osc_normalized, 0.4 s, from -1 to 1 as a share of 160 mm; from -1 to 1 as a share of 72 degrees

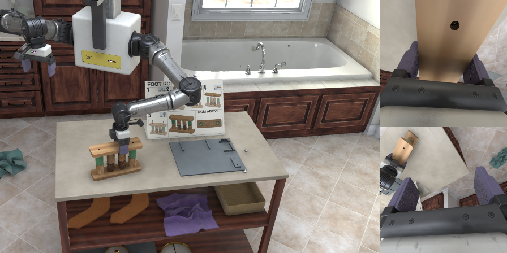R 590 -49 509, 0 0 -100, 0 -100 0, 94. L 487 248 140, 0 0 -100, 79 62 1, 70. Base. Camera 1970 786 1281, -83 -13 -54, -21 97 9

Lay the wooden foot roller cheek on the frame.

[0.000, 0.000, 0.000, 0.000, 0.000, 0.000, -1.00, 0.005, -0.002, -0.048, 0.000, 0.000, 0.000, -0.23, 0.000, 0.000, 0.000]
